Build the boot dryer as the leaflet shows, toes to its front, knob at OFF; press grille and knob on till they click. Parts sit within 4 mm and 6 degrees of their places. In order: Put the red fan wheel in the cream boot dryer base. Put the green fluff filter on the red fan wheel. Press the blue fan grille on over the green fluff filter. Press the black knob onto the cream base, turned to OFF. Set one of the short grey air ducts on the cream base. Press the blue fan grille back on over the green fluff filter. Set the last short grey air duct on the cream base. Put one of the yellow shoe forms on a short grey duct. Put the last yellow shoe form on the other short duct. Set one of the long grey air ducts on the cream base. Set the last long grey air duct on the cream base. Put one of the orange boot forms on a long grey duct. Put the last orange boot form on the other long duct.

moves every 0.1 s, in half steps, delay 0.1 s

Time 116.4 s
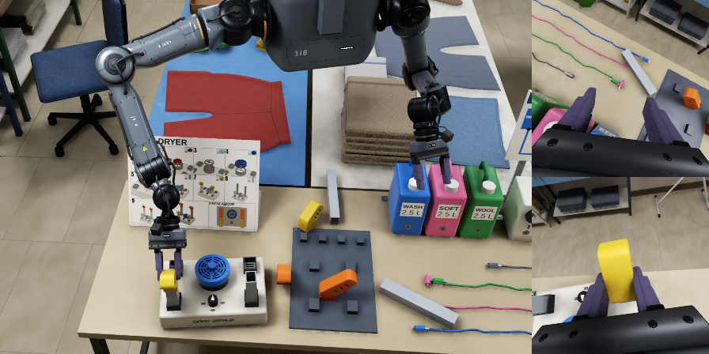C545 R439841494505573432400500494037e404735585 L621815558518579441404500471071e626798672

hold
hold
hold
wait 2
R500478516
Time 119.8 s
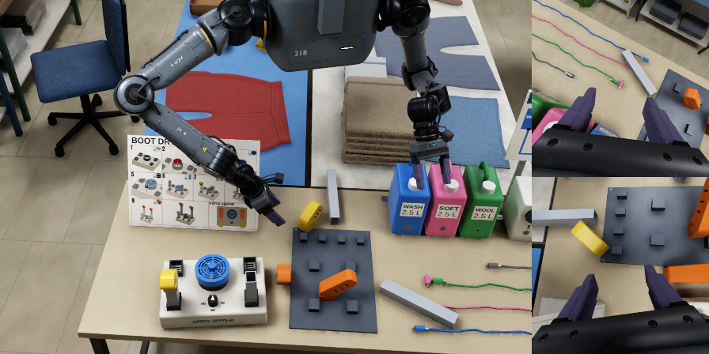C545 R514852565552584512522500402070e417747569 L621815558518579441404501471071e626798672

R550516545500462504500
R551516543498464503500
R550518545498464503500
R548518544498464503500
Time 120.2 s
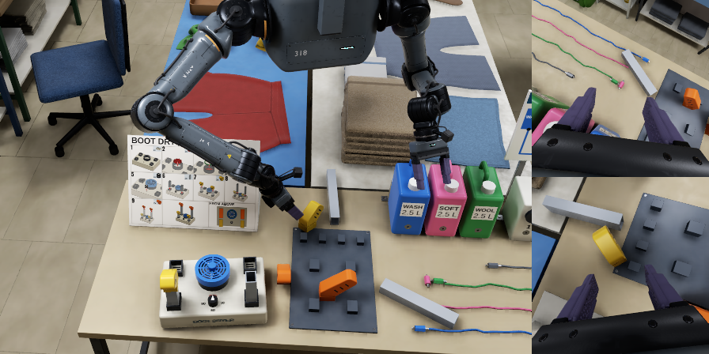C545 R525856575545586525548500412070e429753560 L621815558518579441404501471071e626798672

R544518539498466503500e573520460
R535522531498472503500
R523522521499480502500
R512512512
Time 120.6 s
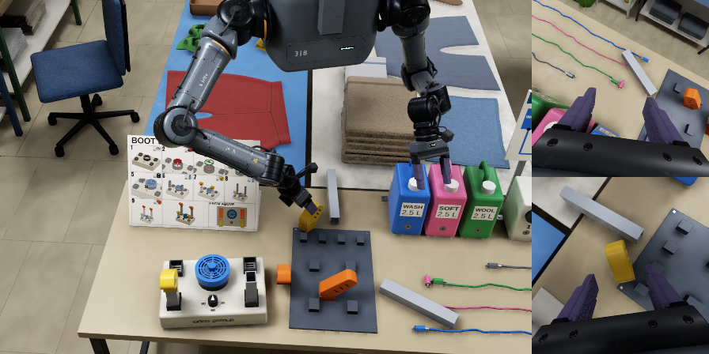C545 R534860583536587533568500426070e445758552 L621815558518579441404501471071e625799672

R502504504500498500500
hold
hold
R508524507
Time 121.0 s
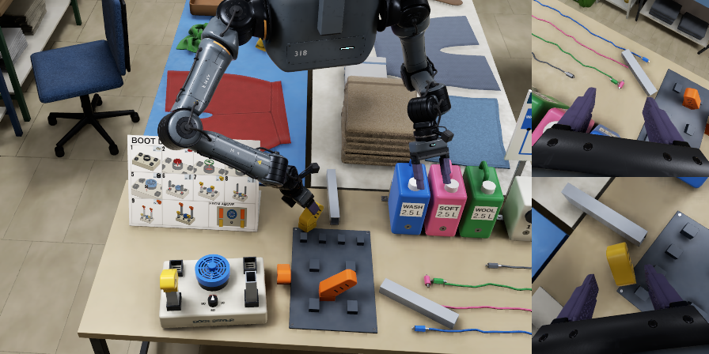C545 R534862584535587534569500428070e448760551 L621815558518579441404500471071e625799672

R514550511499500502500
R517560515
R512558512
R506548506
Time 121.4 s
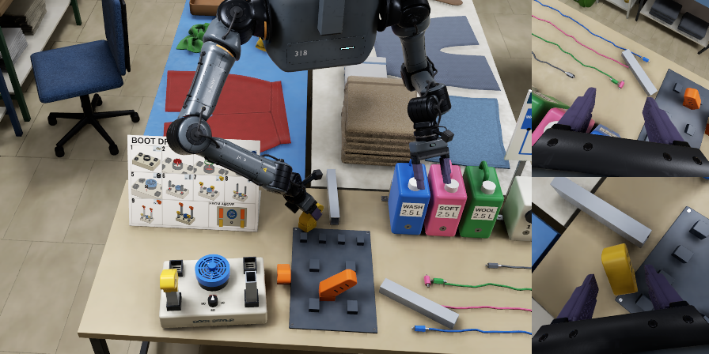C545 R537872586535587534569501428070e453766552 L621815558518579441404501471071e625799672

R502534501
R500518500
hold
hold
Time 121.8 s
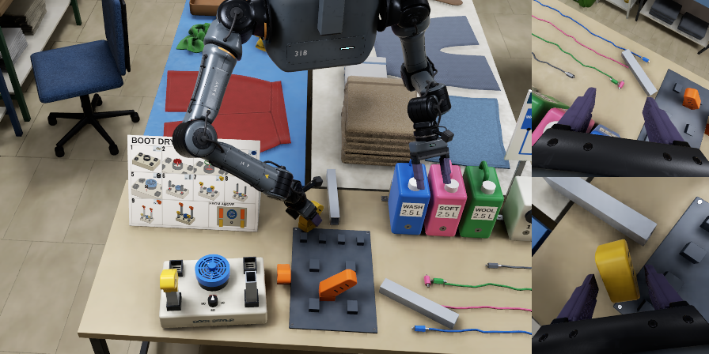C545 R538878587535587534569500428070e456770554 L621815558518579441404500471071e625799672

R501498498500500500460
R501500498500500500460
R500500500500500500460
R500500500500500500460
R500500500499500502460
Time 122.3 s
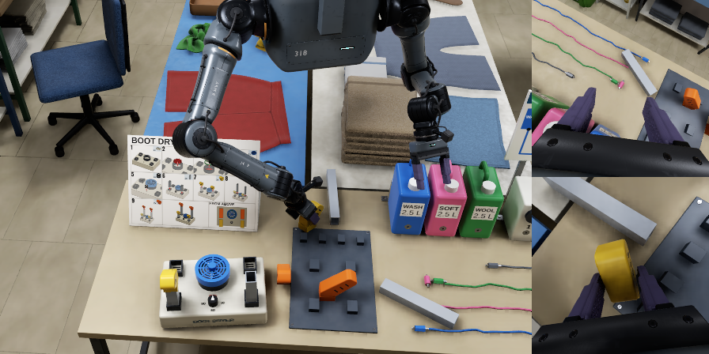C545 R538878586535587534569500428043e456770554 L621815558518579441404500471071e625799672

R500500500499500502460
hold
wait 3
R500488500
R500476500
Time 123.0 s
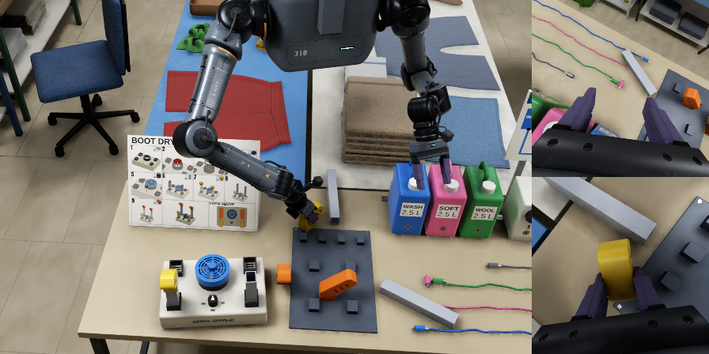C545 R538878586534588533569501428039e456770554 L621815558518579441404500471071e625799672

R501464498
R499458497
R496454491501506498500
R493456481501514498500
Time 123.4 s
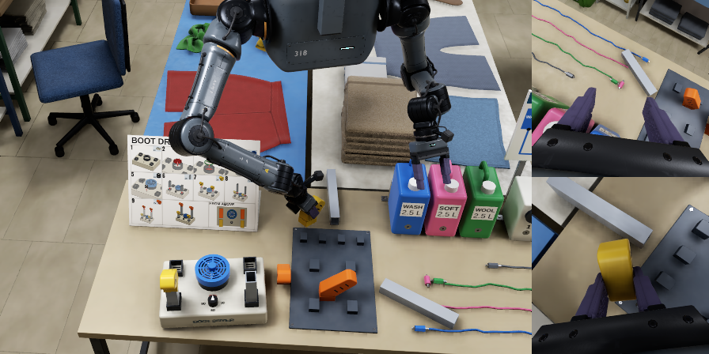C545 R538870586534588533569500428038e452765552 L621815558518579441404500471071e625799672

R487462471501524498500
R483470462501532498500
R481476458501536498500
R482476456501538498500
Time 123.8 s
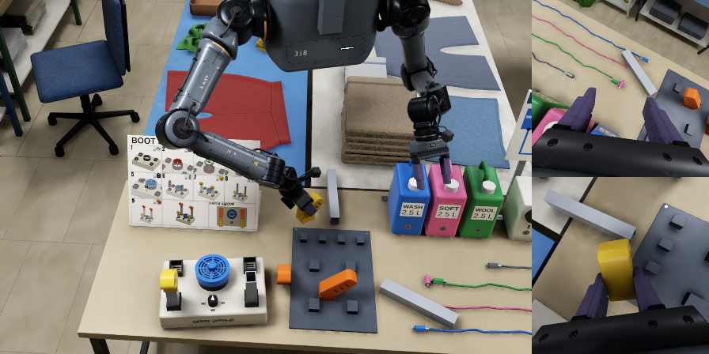C545 R535863580540587527556500417038e444761554 L621815558518579441404500471071e625799672

R482476456501538498500
R480478455499536497500
R480478455500536496500
R480478455500538496500
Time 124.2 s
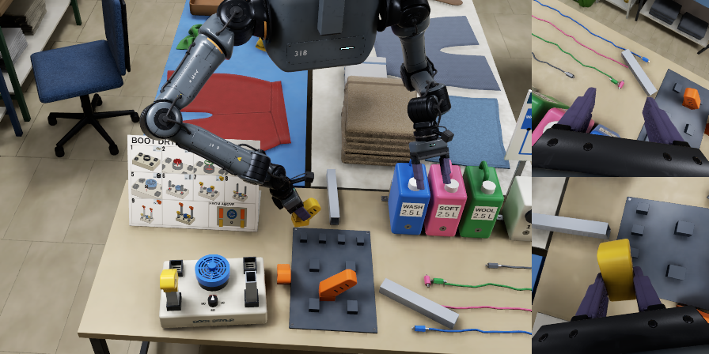C545 R531857570548587515530500405038e433758559 L621815558518579441404500471071e625799672

R480478455501538498500
R480478455501536498500
R481478454499536497500
R478480456498538499500
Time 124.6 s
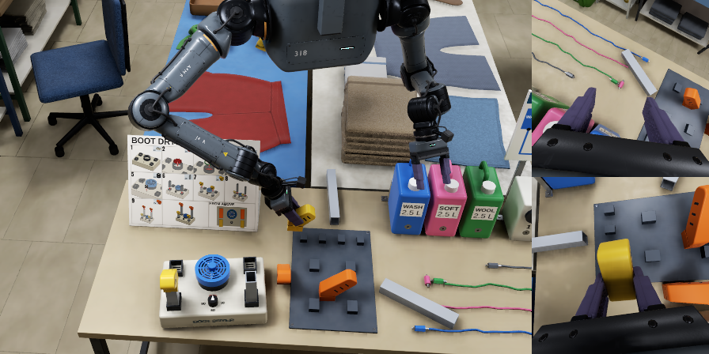C545 R527852560552585501502501400038e426754564 L621815558518579441404500471071e625799672

R478478456498538499500
R479478454499536497500e480482514
R479478454499536497500e484484511 Le504498500
R479478454499538497500e484486511
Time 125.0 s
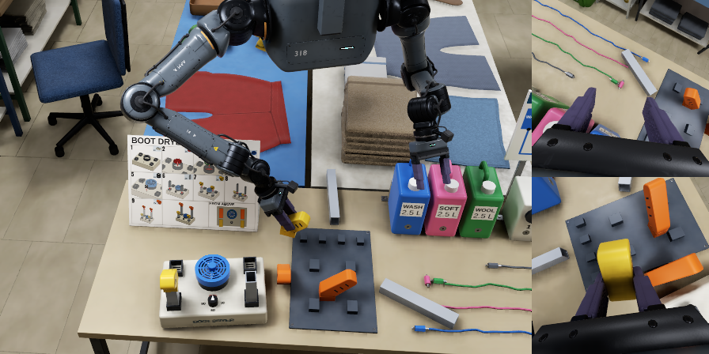C545 R521847549551585484470500405038e419750568 L621815558518579441404500471071e626798672

R476478455498538499500
R474478454497538498500
R478480456497536498500
R476478455498536499500
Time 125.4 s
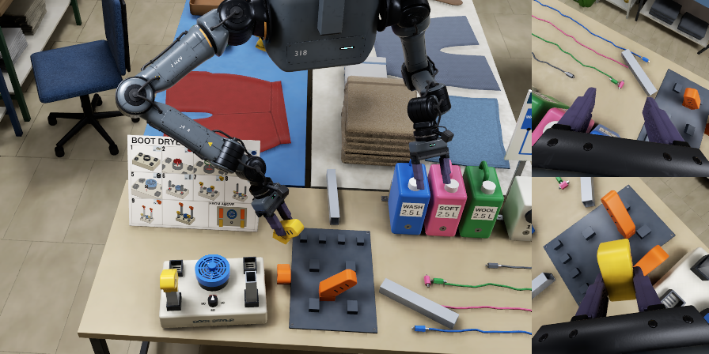C545 R517843540546584471447500415038e417748570 L621815558518579441404500471071e626798672

R476478455498538499500
R476478455498538499500
R475480457498536499500
R473478456497536498500
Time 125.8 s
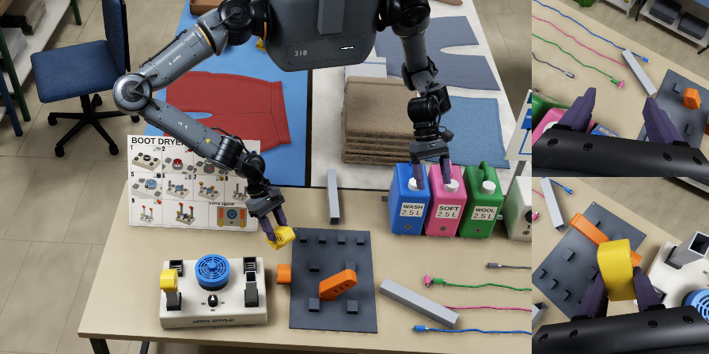C545 R512838530537583458425500434038e416747571 L621815558518579441404500471071e626798672

R473478456497538498500
R475480457498538499500
R475480457498538499500
R473480456498536499500
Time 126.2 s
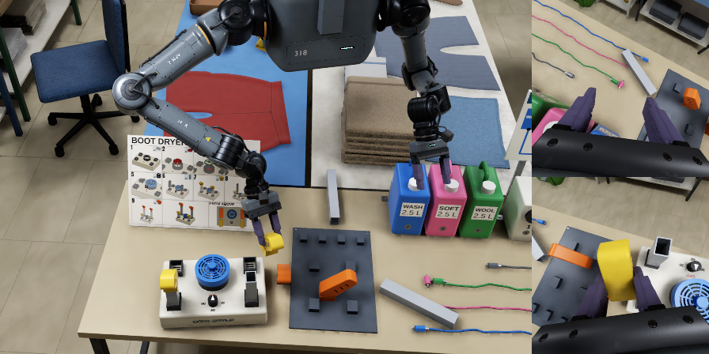C545 R506833520524582447409500458038e417746570 L621815558518579441404500471071e626798672

R472482457497536501500
R475486461497534501500e522500476
R483498471497526501500
R486508480500518500500
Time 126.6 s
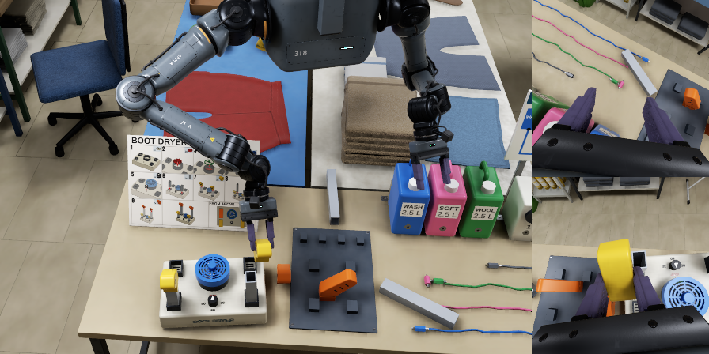C545 R500829511510580441401500484038e420747566 L621815558518579441404500471071e626798672

R495510492500510500500
R498504499
hold
hold
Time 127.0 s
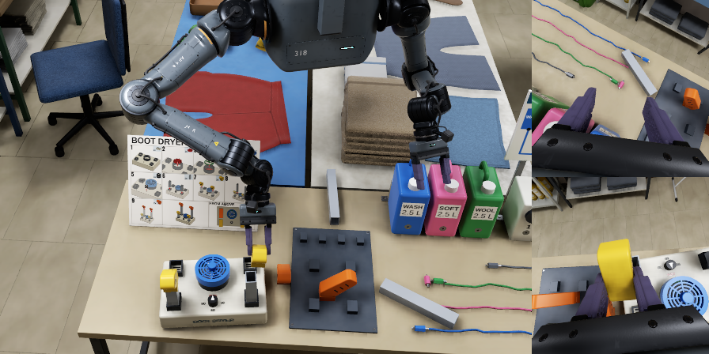C545 R498831508504580440400500493038e422748564 L621815558518579441404500471071e626798672

R488506477503496495500
R478512456507494492500
R474510454505494491500
R481510462504494493500
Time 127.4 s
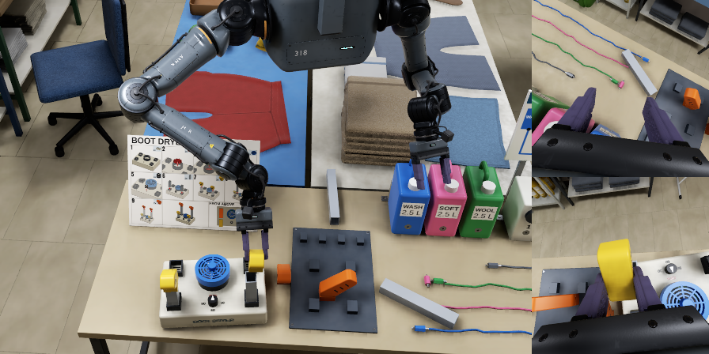C545 R496832503508581442400503491038e421747565 L621815558518579441404500471071e626798672

R487512478502496497500
R495514492
R499518502
R501516503
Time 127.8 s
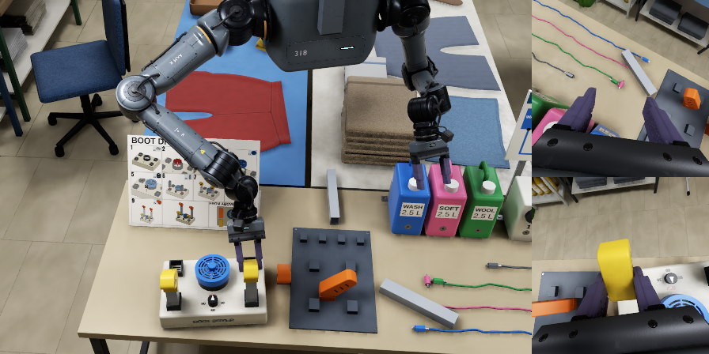C545 R493835498512582444401506488038e420746566 L621815558518579441404500471071e626798672

R500510500
hold
hold
hold
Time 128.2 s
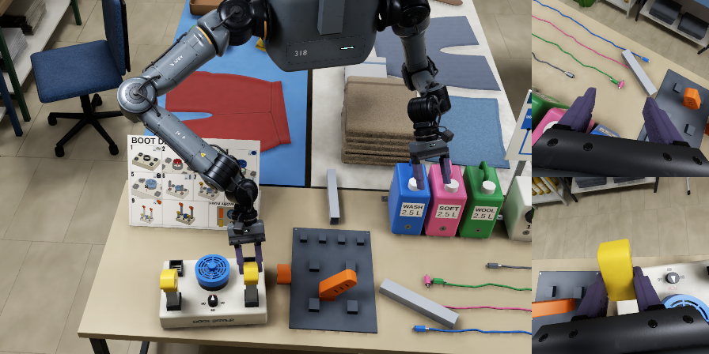C545 R493837498512582444401506488038e420747566 L621815558518579441404500471071e626798672

R500508500
R500518500
R502520501
R502516501
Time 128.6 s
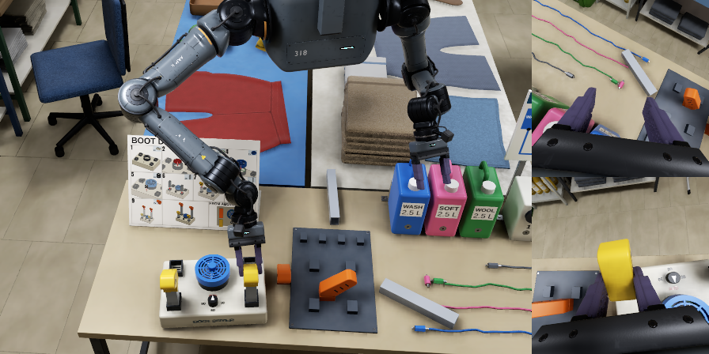C545 R493840498512582444401506488038e421749566 L621815558518579441404500471071e626798672

R500510500
hold
R499504502
hold
R499504502501500498516
R499502502
